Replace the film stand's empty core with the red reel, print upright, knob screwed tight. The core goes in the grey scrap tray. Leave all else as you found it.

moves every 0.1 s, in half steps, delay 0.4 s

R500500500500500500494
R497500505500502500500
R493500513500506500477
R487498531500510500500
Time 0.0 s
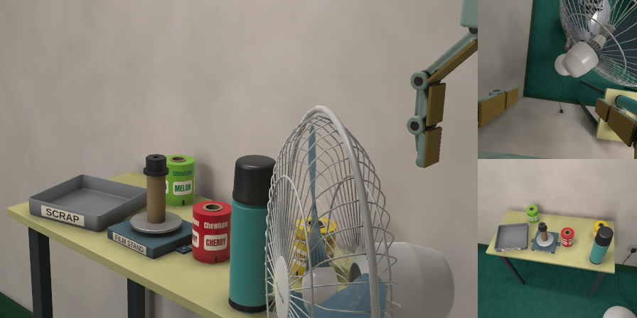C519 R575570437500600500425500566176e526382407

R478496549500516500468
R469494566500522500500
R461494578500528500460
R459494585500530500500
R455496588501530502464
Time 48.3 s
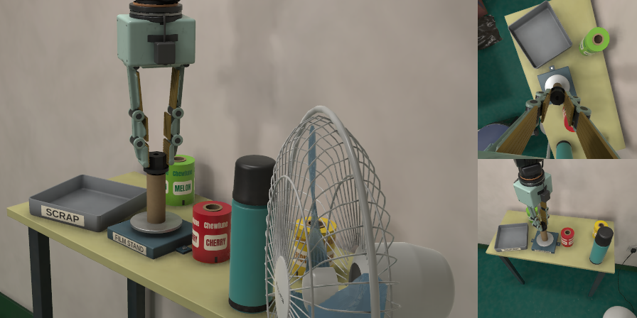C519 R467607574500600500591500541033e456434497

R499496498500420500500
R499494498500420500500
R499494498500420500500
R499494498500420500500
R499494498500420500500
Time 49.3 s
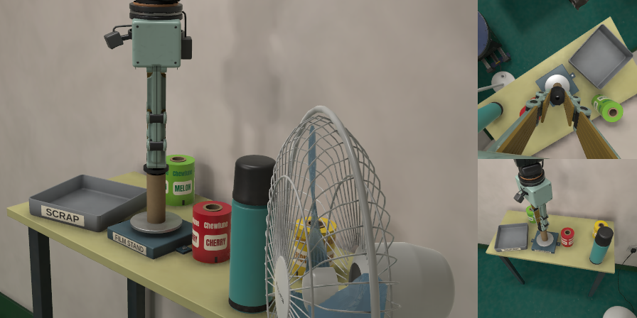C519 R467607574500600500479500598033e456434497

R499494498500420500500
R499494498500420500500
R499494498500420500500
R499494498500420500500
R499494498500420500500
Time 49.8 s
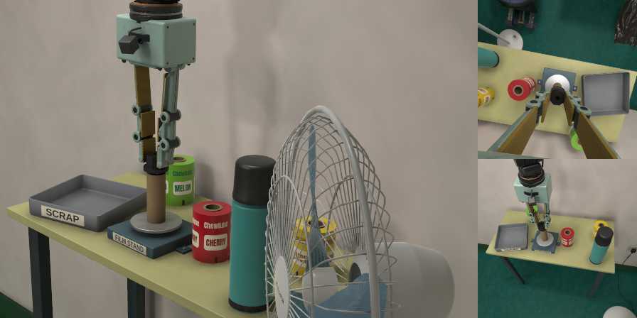C519 R467607574500600500418500557033e456434497

R499494498500420500500
R499494498500420500500
R499494498500420500500
R499494498500420500500
R499494498500420500500
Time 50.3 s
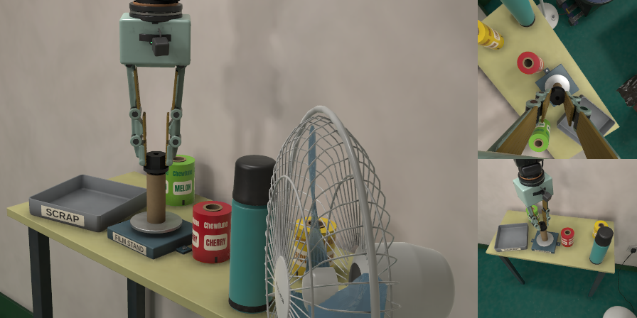C519 R467607574500600500401500484033e456434497

R499494498500420500500
R500494500500420500500
R500494500500420500500
R500494500500420500500
R500494500500420500500
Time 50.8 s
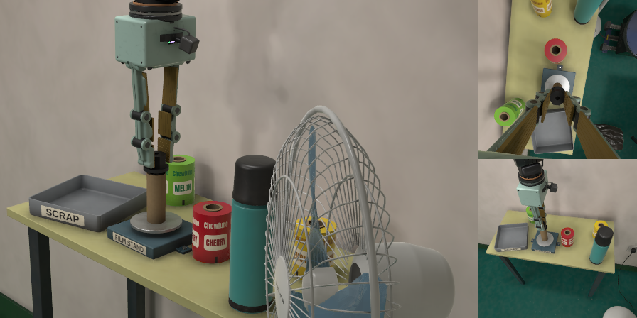C519 R467607574500600500439500421033e456434497

R500494500500420500500
R500494500500420500500
R500494500500420500500
R500494500500420500500
R500494500500420500500
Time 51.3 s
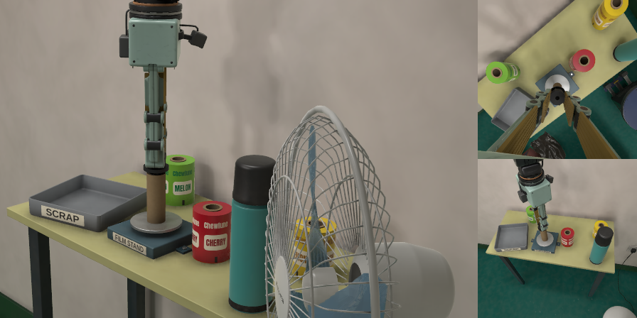C519 R467607574500600500511500401033e456434497

R500494500500420500500
R500494500500432500500
R500494500500464500500
hold
hold
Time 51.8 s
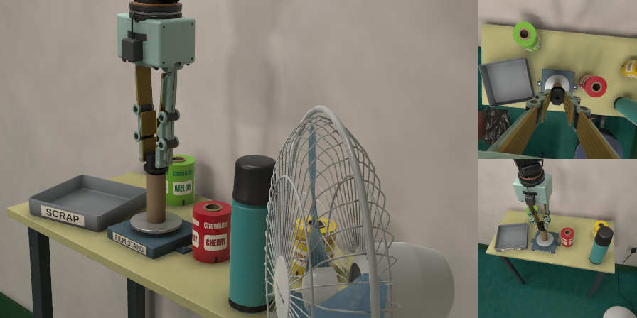C519 R467607574500600500581500442033e456434496

R500500500500500500500
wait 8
R500500500500500500513
hold
hold
hold
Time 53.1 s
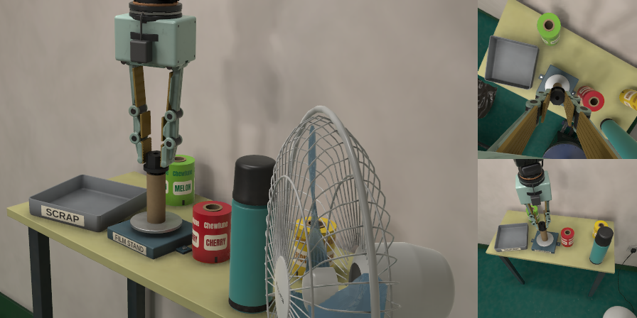C519 R467607574500600500593500463033e456434497

R500500500500508500500
R500500500500524500500
R500500500500542500500
R500500500500562500500
R500500500500576500500
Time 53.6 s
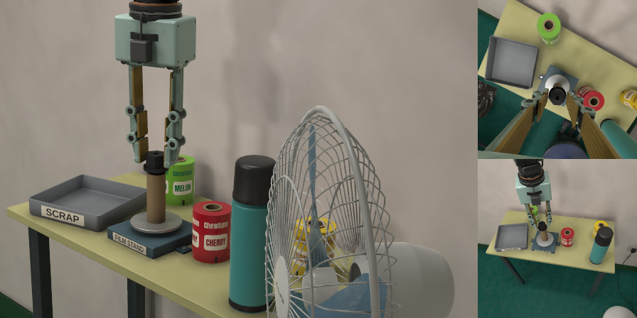C519 R467607574500600500592500460046e456434497

R500500500500580500500
R500500500500580500500
R500500500500580500500
R500500500500580500500
R500500500500580500500
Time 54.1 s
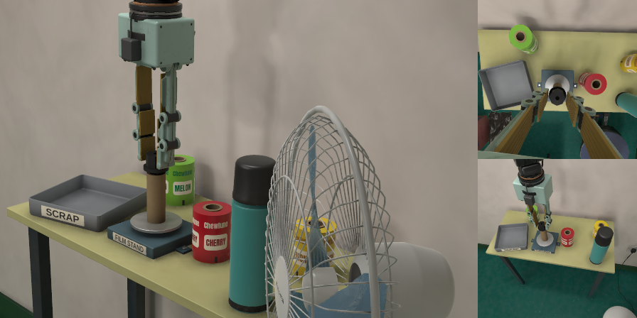C519 R467607574500600500561500420046e456434497

R500500500500580500500
R500500500500580500500
R500500500500580500500
R500500500500580500500
R500500500500580500500
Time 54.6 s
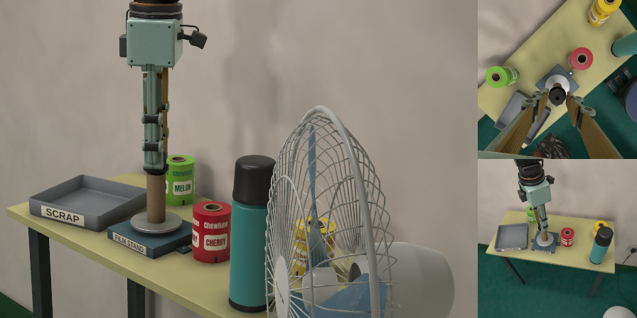C519 R467607574500600500489500401046e456434497

R500500500500580500500
R500500500500578500500
R500500500500580500500
R499500498500580500500
R499500498500580500500
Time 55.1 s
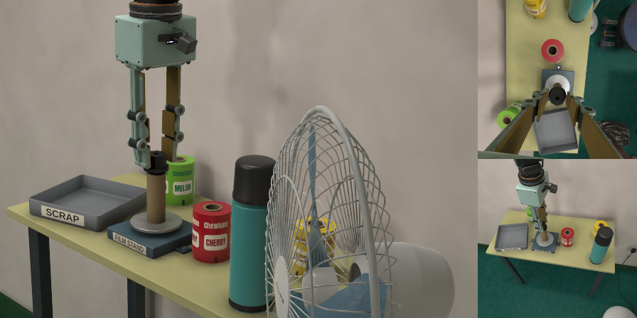C519 R467607574500600500423500436046e456434496

R500500500500580500500
R500500500500580500500
R500500500500578500500
R500500500500578500500
R500500500500580500500
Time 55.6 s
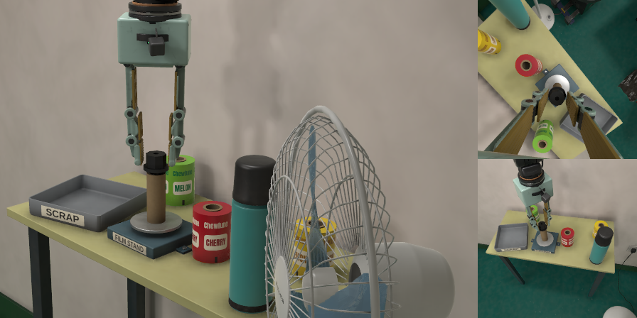C519 R467607574500600500400500507046e456434496

R500500500500580500500
R500500500500580500500
R500500500500580500500
R500500500500580500500
R500500500500580500500
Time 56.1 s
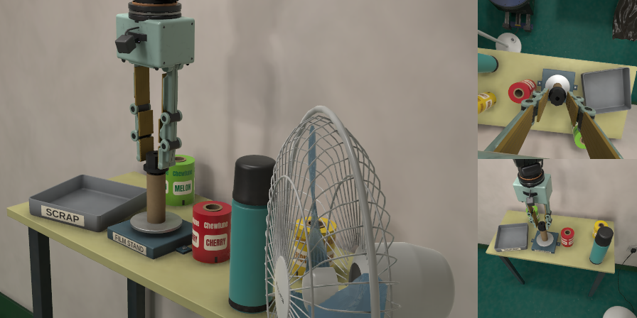C519 R467607574500600500432500574046e456434497

R500500500500580500500
R500500500500578500500
R500500500500578500500
R501500502500580500500
R501500502500580500500
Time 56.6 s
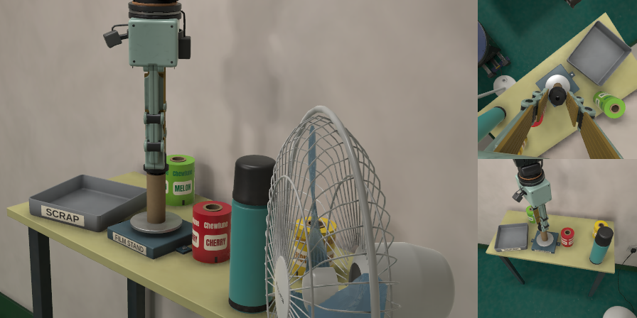C519 R467607574500600500503500600046e456434497

R500500500500580500500
R499500498500580500500
R500500500500568500500
R500500500502536499500
hold
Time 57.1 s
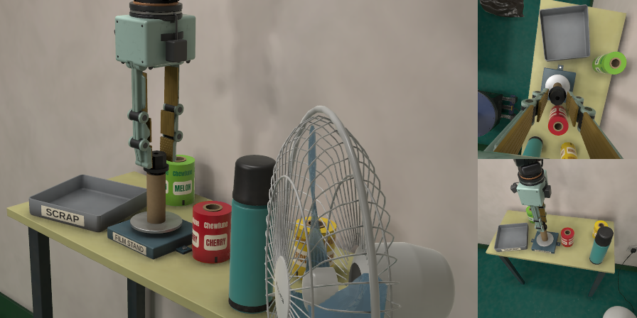C519 R467607574500600499570500571046e456434497

hold
R500500500500498500483
hold
hold
hold
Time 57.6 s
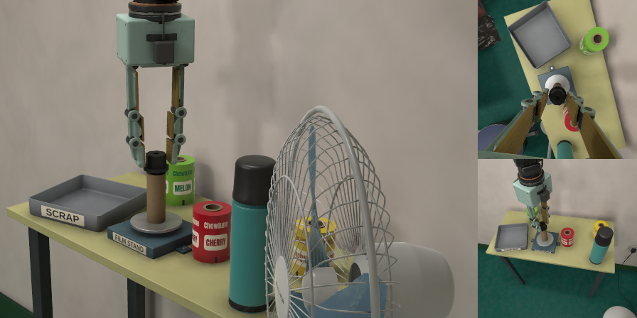C519 R467607574500600500592500538046e456434496

R500500500
hold
R500500500498494501500
R500500500498480501500
R500498500500460500500
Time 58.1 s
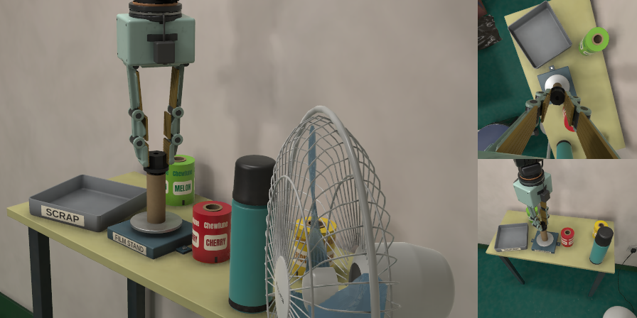C519 R467607574500600500592500539033e456434497

R500498500500438500500
R500496500500426500500
R500496500500420500500
R500494500498420501500
R499494498500420500500
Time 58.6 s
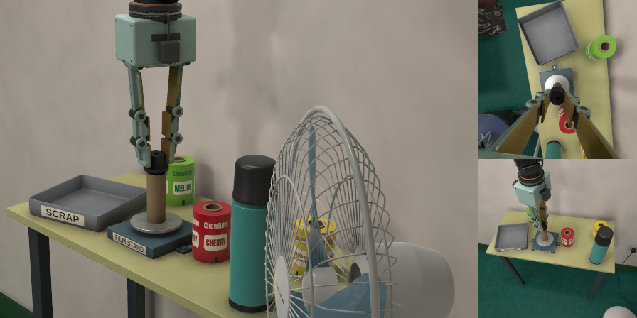C519 R467607574500600500577500564033e456434497

R499494498500420500500
R499494498498420501500
R499494498500420500500
R499494498500420500500
R499494498498420501500
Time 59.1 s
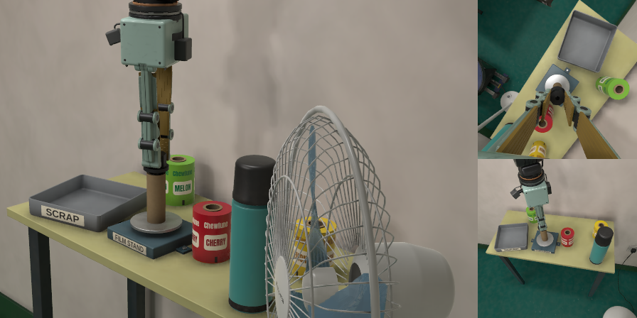C519 R467607574500600500519500598033e456433496

R499494498500420500500
R499494498500420500500
R499494498498420501500
R499494498500420500500
R499494498500420500500
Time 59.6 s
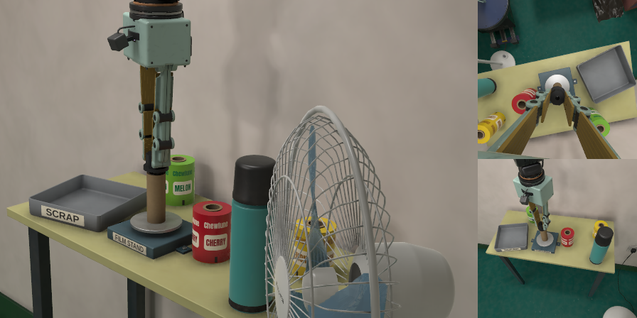C519 R467607574500600500446500584033e456434496

R499494498499420498500
R499494498499420498500
R499494498500420500500
R499496498500422500500
R500500500500420500500
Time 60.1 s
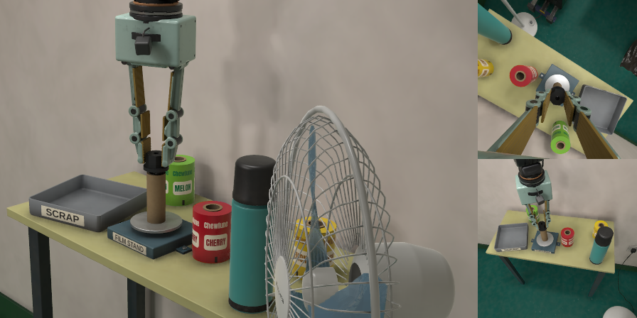C519 R467607574500600501403500524033e456433496

R500500500497420500500
R500500500498420501500
R500500500500420500500
R502498499503420500500
R500498500502422499500
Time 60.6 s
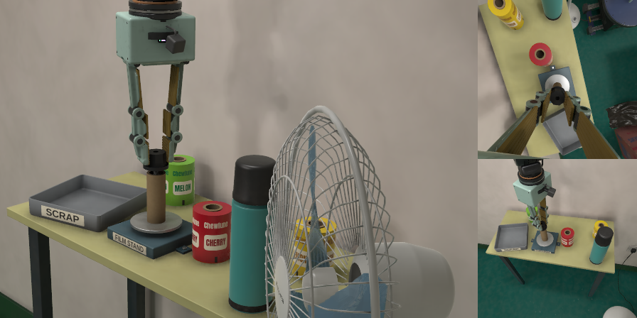C519 R467606574500600500414500450033e456433496

R500500500500422500500
R500500500500420500500
R500500500500420500500
R500498500500420500500
R500498500500420500500
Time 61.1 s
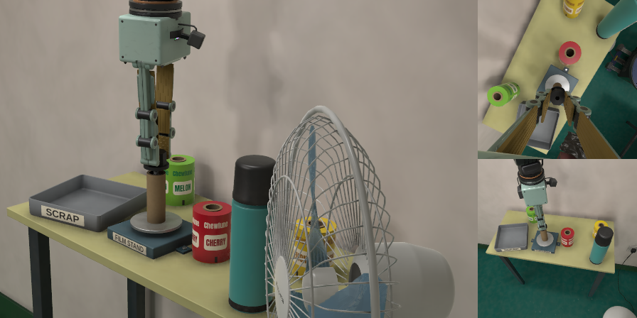C519 R467606574500600500471500404033e456433496

R500500500500420500500
R500500500500420500500
R500500500500420500500
R500498500500420500500
R500498500500430500500
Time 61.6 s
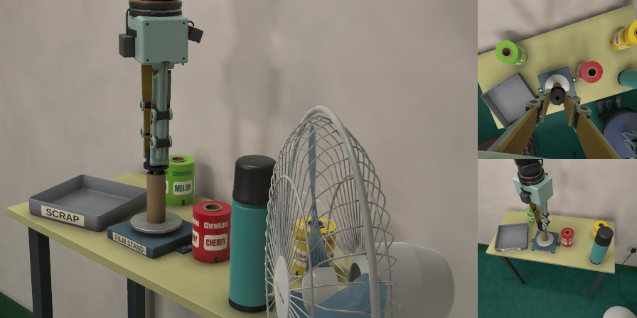C519 R467606574500600500546500411033e456433496

R500500500500462500500
hold
R500500500500498500500
hold
hold
